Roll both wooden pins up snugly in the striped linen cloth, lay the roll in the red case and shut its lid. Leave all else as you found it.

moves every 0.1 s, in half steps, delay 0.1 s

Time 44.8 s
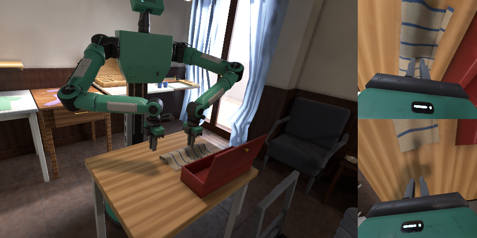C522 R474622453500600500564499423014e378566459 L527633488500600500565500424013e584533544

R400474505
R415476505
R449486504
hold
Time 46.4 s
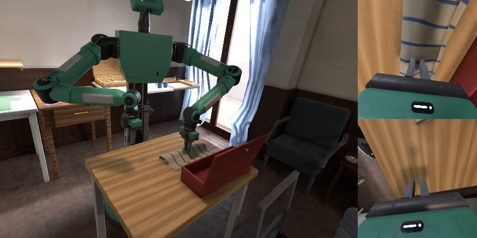C522 R453616454500600500564500423014e361561461 L524641490500600500565500424013e582538543

L468506541
L465504544
L467506543
L468506541
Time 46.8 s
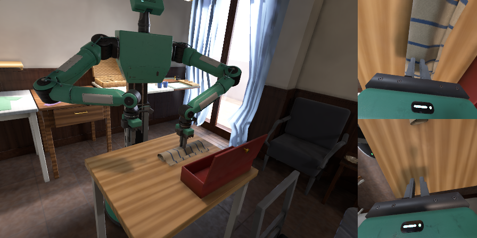C522 R453617454500600500564500423014e361562461 L517641498501600500565499424013e582540544

L478492529
L493464510
L511452488e510464499
L527464470
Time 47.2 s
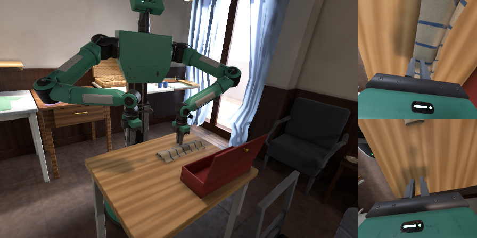C522 R453617454500600500564500423014e361562461 L514637502500600500565500424013e583537544

L527480470
L514492486
hold
hold
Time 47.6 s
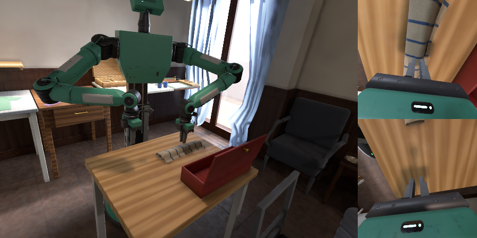C522 R453617454500600500564500423014e361562461 L519633497500600500565500424013e584534544

hold
hold
hold
L501500503
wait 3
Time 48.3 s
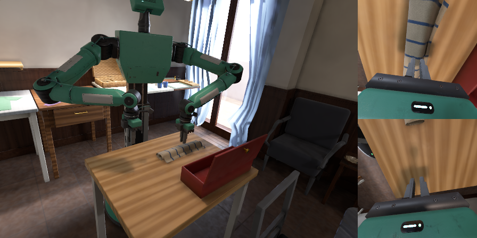C522 R453616454500600500564500423014e361562461 L519633497500600500565500424013e584534544

R499498502500500500531 L499502502500500500540
L500506500500500500540
L500508500500500500540
L499508502500500500540
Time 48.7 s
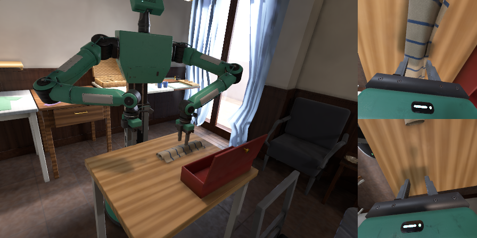C522 R453616454500600500564500423045e361562461 L519635497500600500565500424066e584535544

L499508502500500500524
L499508502
L499508502
L499510502
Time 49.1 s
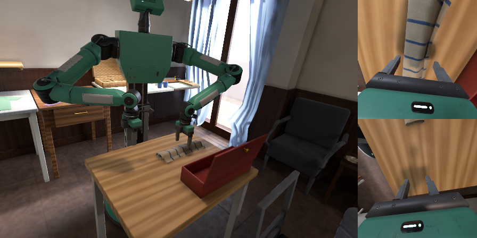C522 R453616454500600500564500423045e361562461 L519637497500600501565500424090e583536544

L499524502
L499538502
L499542502
L499538502
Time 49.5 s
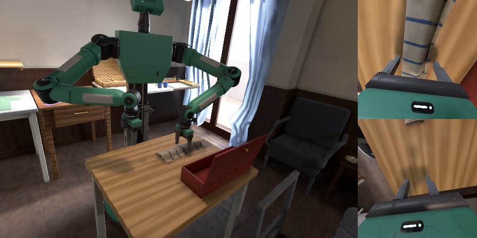C522 R453616454500600500564500423045e361562461 L519644497500600501565500424090e582541543

L499528502
L499518502
L499508502
L501502503
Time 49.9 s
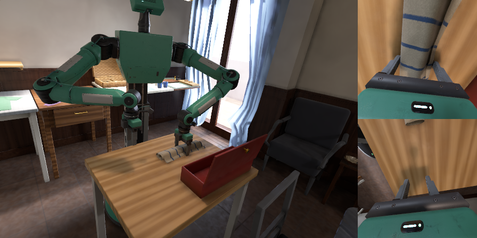C522 R453616454500600500564500423045e361561461 L519649497500600501565500424090e581544543

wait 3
R501498503
R502498504
hold
hold
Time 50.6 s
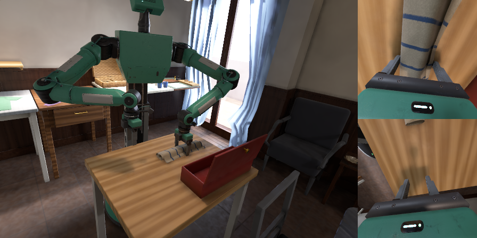C522 R453616454500600500564500423045e361562461 L519649497500600500565500424090e581544543

hold
L501502503498500499492
hold
hold
L503502499500500500492
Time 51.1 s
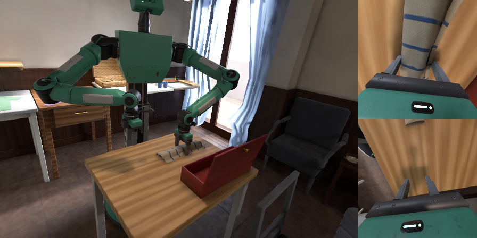C522 R453616454500600500564500423045e361562461 L518649497500600500565500424083e581544543

hold
L500502500498500499492
hold
L500502500498500499492
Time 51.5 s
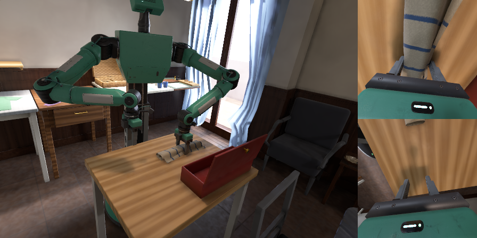C522 R453616454500600500564500423045e361562461 L519649497500600500565500424066e581544543

hold
L500502500498500499492
hold
L502502501498500499492
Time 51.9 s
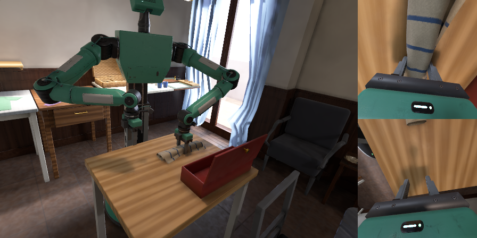C522 R453616454500600500564500423045e361562461 L518649497500600500565500424053e581544543

hold
L502502501498500499492
hold
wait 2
L503484499e500484493
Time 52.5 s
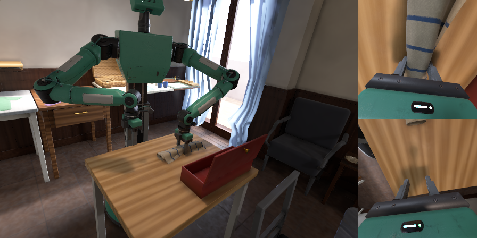C522 R453616454500600500564500423045e361562461 L518649497500600500565500424052e581544543

L504464498e505474496
L507440493500500500500
L515426488502500501500
L526426479503500502500
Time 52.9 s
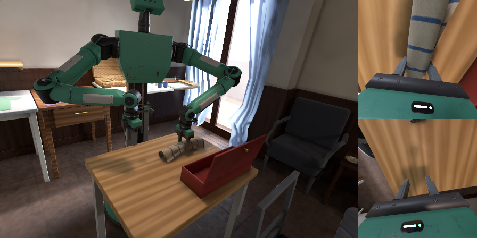C522 R453616454500600500564500423045e361561461 L521637495500600500565500424052e584536544

L540438469505500503500
L552454458505500503500
L557466454505500503500
L558472452505500503500
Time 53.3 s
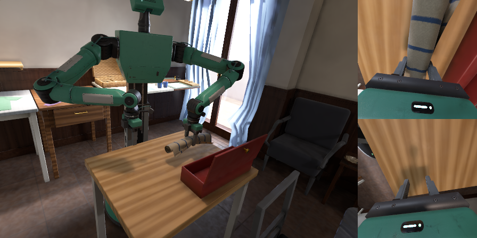C522 R453616454500600500564500423045e361561461 L531627486497600504564505424052e586530546

L558474452505502503500e499484494
L557474454505502503500e495488489
L549476459505500503500e493494488
L530486477
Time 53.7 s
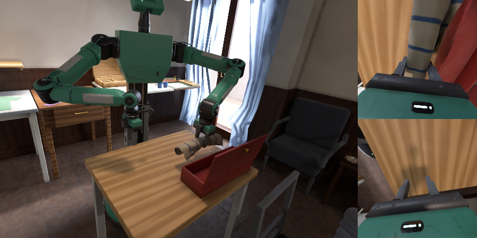C522 R454616454500600500564500423045e361561461 L544622476494599508564510424052e586527545

hold
L499496502
hold
hold
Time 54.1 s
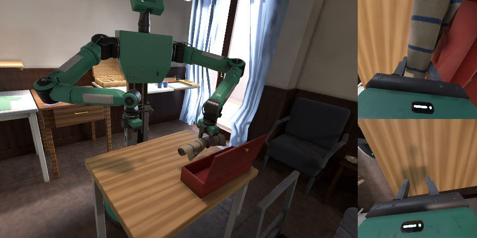C522 R453616454500600500564500423045e361561461 L545622475494599508564510424052e586527545

hold
hold
hold
hold
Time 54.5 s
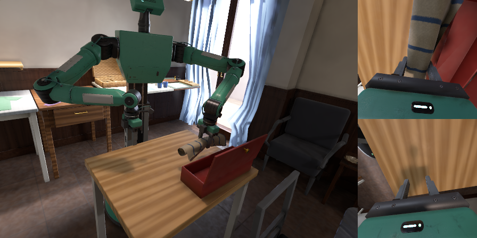C522 R453616454500600500564500423045e361561461 L545622475494599508564510424052e586527545

L511500488506500506500
L523506472511500509500
L526508465511500509500
L526510465509500508500
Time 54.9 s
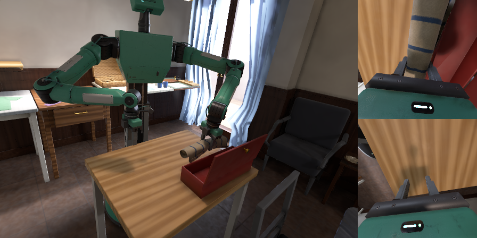C522 R454616454500600500564500423045e361562461 L549623469488598514563519424052e583530541

L527510467510500507500
L527510470508500506500
L528508468505500503500
L528510466503500502500
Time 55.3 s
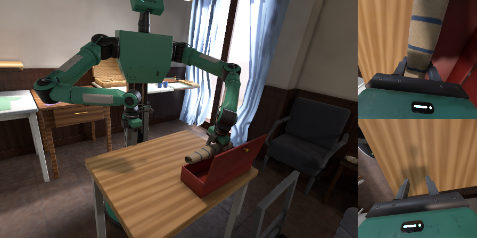C522 R453616454500600500564500423045e361561461 L556626462483596521562526426052e577535534

L529510464
L531512465
L524518471492500494500
L521526476485500487500
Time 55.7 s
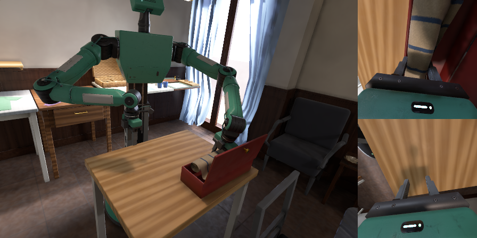C522 R453617454500600500564500423045e361561461 L562630454484597519562525426052e570539529

L518530481479502481500
L516536484475500481500
L512540486475500481500
L509542489476500482500
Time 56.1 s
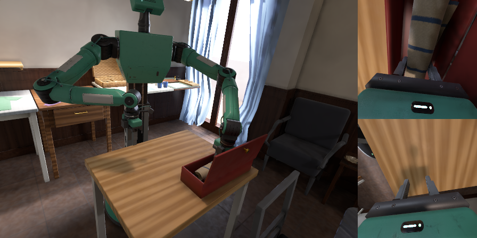C522 R453616454500600500564500423045e361561461 L566638449498600503564503423052e571541530

L504534493483500486500
L502524497488500492500
L499510497
L501500503498500499500
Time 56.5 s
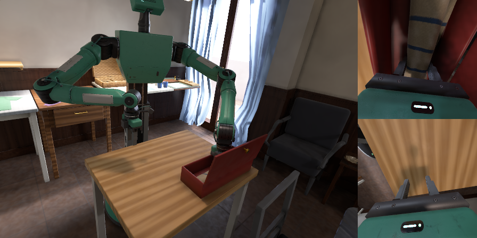C522 R453616454500600500564500423045e361561461 L567645448505600493564492423052e571543531

hold
hold
hold
L499496502
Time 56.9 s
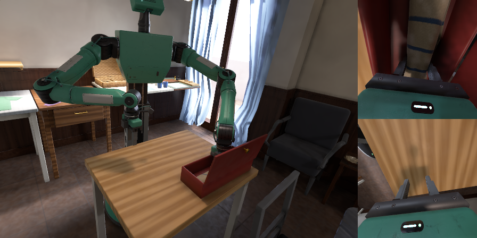C522 R453616454500600500564500423045e361561461 L567645448505600493564492423052e572543531

hold
L499496502
hold
hold
L499496502500500500513
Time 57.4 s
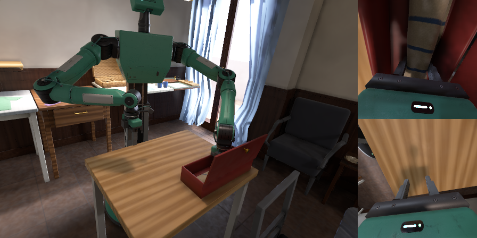C522 R453616454500600500564500423045e361561461 L567645448505600493564492423052e571543531

hold
hold
hold
hold
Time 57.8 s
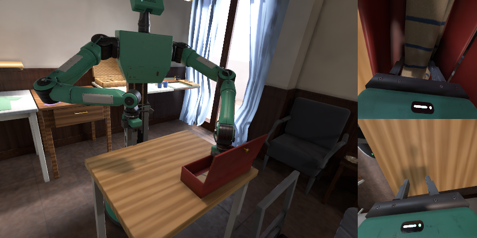C522 R453616454500600500564500423045e361561461 L567644448505600494564492423065e571543531

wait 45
L501494503
L501478503
L501456503498500499500e510470499
L504428505496500495500
